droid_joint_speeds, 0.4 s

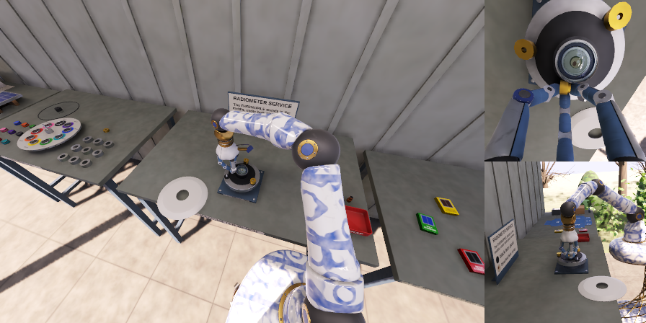R joints -15 50 50 75 -40 75 -97, 469 363 87, 1 -6 -100, -96 29 -3, 9, tips 0 -16 146, 12 8 146, -5 3 146. Torso joints 500. Base. Head 17 48. Camera 16 174 673, 64 19 -74, 29 -96 0

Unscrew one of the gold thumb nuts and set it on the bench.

[-0.01, -0.01, 0.01, -0.03, 0.01, 0.04, -0.01, 1.00, 0.000, 0.000, 0.000, 0.003, -0.001, 0.001, 0.000, 0.000, 0.000, 0.000, 0.000, 0.000, 0.000, 0.00, 0.00]
